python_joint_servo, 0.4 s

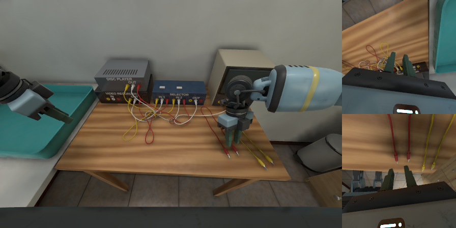R joints 132 42 -115 107 -69 90 38, 415 -240 78, -38 -14 -91, 36 -93 -1, 28. L joints 127 77 -81 124 98 -89 13, 431 336 204, 20 -15 -97, 57 82 0, 21. Torso joints 383. Base. Head 0 49. Camera 201 0 483, 66 0 -75, 0 -100 0
right.servo_j([2.302, 0.733, -2.010, 1.862, -1.207, 1.574, 0.666])
right.gripper.move(0.028)
left.servo_j([2.208, 1.350, -1.412, 2.171, 1.707, -1.545, 0.230])
left.gripper.move(0.021)
torso.move(0.383)
base.move(0.000, 0.000, 0.000)
head.move(0.000, 0.852)

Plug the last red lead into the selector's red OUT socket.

right.servo_j([2.269, 0.754, -2.020, 1.883, -1.210, 1.516, 0.779])
